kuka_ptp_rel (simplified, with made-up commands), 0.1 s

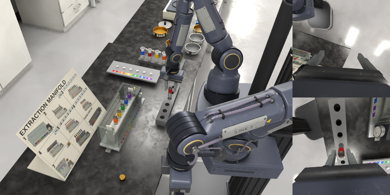R joints -10 33 -27 138 -34 9 125, 289 -250 111, 1 0 -100, 97 -25 1, 34. L joints -9 -11 -32 95 -25 87 -23, 281 450 432, 0 0 -100, 0 100 0, 110. Torso joints 573. Base. Camera 334 807 1115, 5 -70 -71, -100 -8 0

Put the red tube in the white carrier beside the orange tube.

R: GRIP(0.4)
